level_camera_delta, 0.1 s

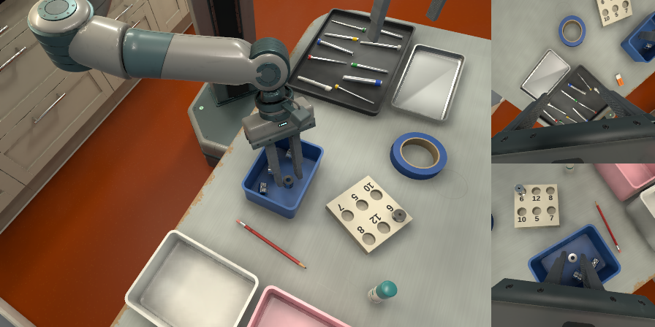R 32 614 322, 12 94 -32, -93 0 -36, 35. L 279 440 567, 0 100 0, -93 0 -37, 128. Camera 657, -9 86 50, 100 10 0

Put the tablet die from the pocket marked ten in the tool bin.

R500451500500500500500 L500500500500500500500
